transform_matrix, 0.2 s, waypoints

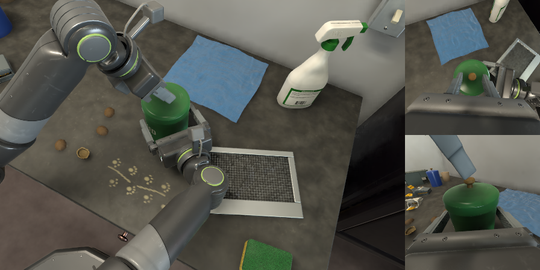R 605 130 85, 17 96 -20, 99 -17 0, 110. L 600 141 181, 50 0 -87, 0 -100 0, 46. Camera 440 -171 597, 34 37 -86, 81 -58 7
right matrix: 0.037 0.985 0.167 0.605 0.200 -0.171 0.965 0.130 0.979 -0.003 -0.204 0.085; gripper: 0.110
left matrix: 0.866 -0.001 0.500 0.600 -0.001 -1.000 -0.001 0.141 0.500 0.001 -0.866 0.181; gripper: 0.046

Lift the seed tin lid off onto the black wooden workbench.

right matrix: 0.034 0.985 0.169 0.608 0.210 -0.172 0.963 0.142 0.977 0.003 -0.212 0.084
left matrix: 0.866 -0.001 0.501 0.604 -0.001 -1.000 -0.001 0.142 0.501 0.000 -0.866 0.170
